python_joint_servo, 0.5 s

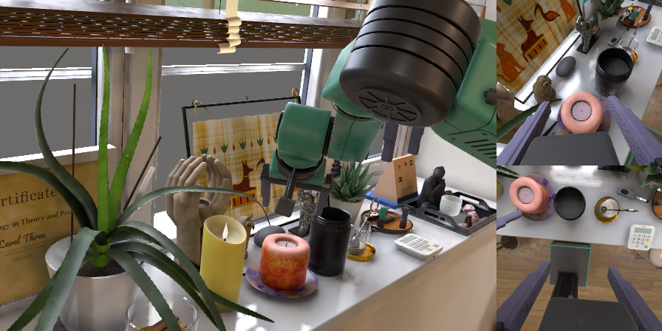R joints 113 31 -95 84 -71 98 -127, 428 -61 266, 0 0 -100, 0 -100 0, 80. L joints -46 130 34 122 100 -18 4, 525 99 164, 42 -54 -73, -81 -59 -2, 80. Torso joints 836. Camera 4 776 497, 65 -69 -30, -70 -70 10
right.servo_j([1.970, 0.546, -1.666, 1.466, -1.244, 1.719, -2.213])
right.gripper.move(0.080)
left.servo_j([-0.795, 2.278, 0.587, 2.126, 1.749, -0.309, 0.075])
left.gripper.move(0.080)
torso.move(0.836)

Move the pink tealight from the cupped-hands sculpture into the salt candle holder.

finish()
